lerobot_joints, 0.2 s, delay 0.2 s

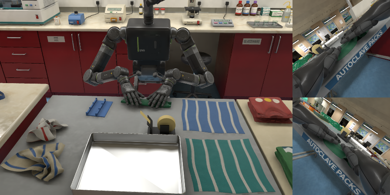R joints 36 30 -43 123 12 -61 37, 514 -53 767, 36 23 -91, 84 35 42, 28, tips 57 104 74, 26 141 101, 4 153 102, -18 145 97, -39 119 90. L joints 33 31 -40 123 12 -60 36, 513 69 759, 36 -22 -91, -85 34 -41, 29, tips 55 -104 74, 27 -143 97, 5 -153 102, -17 -141 102, -39 -120 88. Torso joints 169. Base. Camera 1700 85 1520, -86 -5 -51, -6 100 0
{"right_j1.pos": 36.1, "right_j2.pos": 30.2, "right_j3.pos": -42.5, "right_j4.pos": 122.6, "right_j5.pos": 12.2, "right_j6.pos": -61.4, "right_j7.pos": 36.7, "right_grip.pos": 30, "right_thumb_x.pos": 56.6, "right_thumb_y.pos": 103.6, "right_thumb_z.pos": 74.4, "right_index_x.pos": 26.3, "right_index_y.pos": 140.7, "right_index_z.pos": 100.5, "right_middle_x.pos": 4.1, "right_middle_y.pos": 153.3, "right_middle_z.pos": 101.5, "right_ring_x.pos": -17.8, "right_ring_y.pos": 144.6, "right_ring_z.pos": 97.3, "right_little_x.pos": -39.3, "right_little_y.pos": 119.3, "right_little_z.pos": 89.6, "left_j1.pos": 33.5, "left_j2.pos": 31.4, "left_j3.pos": -40.4, "left_j4.pos": 122.9, "left_j5.pos": 12.3, "left_j6.pos": -60.2, "left_j7.pos": 35.6, "left_grip.pos": 30, "left_thumb_x.pos": 55.3, "left_thumb_y.pos": -103.7, "left_thumb_z.pos": 74.4, "left_index_x.pos": 26.8, "left_index_y.pos": -143.0, "left_index_z.pos": 96.8, "left_middle_x.pos": 4.7, "left_middle_y.pos": -152.9, "left_middle_z.pos": 102.3, "left_ring_x.pos": -17.4, "left_ring_y.pos": -141.1, "left_ring_z.pos": 102.2, "left_little_x.pos": -39.5, "left_little_y.pos": -120.5, "left_little_z.pos": 88.3, "t1.pos": 169.1, "forward.pos": 0.0, "left.pos": 0.0, "turn_left.pos": 0.0}

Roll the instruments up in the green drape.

{"right_j1.pos": 37.1, "right_j2.pos": 29.5, "right_j3.pos": -42.5, "right_j4.pos": 120.0, "right_j5.pos": 12.9, "right_j6.pos": -60.1, "right_j7.pos": 36.0, "right_grip.pos": 30, "right_thumb_x.pos": 55.5, "right_thumb_y.pos": 103.7, "right_thumb_z.pos": 74.8, "right_index_x.pos": 27.1, "right_index_y.pos": 143.5, "right_index_z.pos": 97.0, "right_middle_x.pos": 4.0, "right_middle_y.pos": 153.3, "right_middle_z.pos": 101.5, "right_ring_x.pos": -17.9, "right_ring_y.pos": 144.6, "right_ring_z.pos": 97.2, "right_little_x.pos": -40.0, "right_little_y.pos": 121.7, "right_little_z.pos": 86.5, "left_j1.pos": 34.6, "left_j2.pos": 30.9, "left_j3.pos": -40.4, "left_j4.pos": 120.3, "left_j5.pos": 13.1, "left_j6.pos": -58.7, "left_j7.pos": 34.9, "left_grip.pos": 31, "left_thumb_x.pos": 55.3, "left_thumb_y.pos": -103.7, "left_thumb_z.pos": 74.5, "left_index_x.pos": 26.9, "left_index_y.pos": -143.1, "left_index_z.pos": 96.7, "left_middle_x.pos": 4.8, "left_middle_y.pos": -152.9, "left_middle_z.pos": 102.3, "left_ring_x.pos": -18.0, "left_ring_y.pos": -144.9, "left_ring_z.pos": 97.4, "left_little_x.pos": -39.9, "left_little_y.pos": -121.9, "left_little_z.pos": 85.7, "t1.pos": 169.1, "forward.pos": 0.1, "left.pos": 0.0, "turn_left.pos": 0.0}
